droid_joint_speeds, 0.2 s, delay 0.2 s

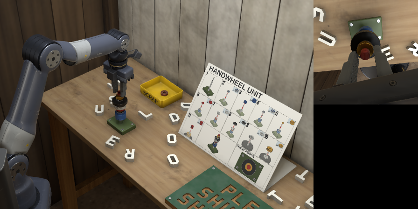R joints 44 38 64 1 77 -1, 437 -363 991, 1 1 -100, -69 -72 -1, 29. Torso joints 458. Base. Camera -1140 -375 2153, 79 -6 -61, -8 -100 0

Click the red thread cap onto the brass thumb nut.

[-0.01, -0.07, -0.07, -0.03, 0.12, 0.02, 0.55, 0.000, 0.000, 0.000, 0.00]
